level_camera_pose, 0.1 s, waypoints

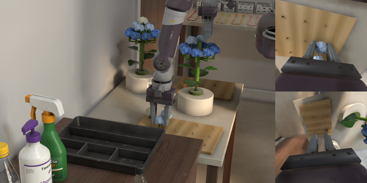R 306 467 1844, 1 100 0, -30 0 -95, 25. L 93 680 1439, 0 100 0, -93 0 36, 39. Base. Camera 1446, 1 37 93, 100 -2 0
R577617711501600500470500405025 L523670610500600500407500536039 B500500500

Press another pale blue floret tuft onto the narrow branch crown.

R577617711500600500470500405025 L523662610500600500407500536000
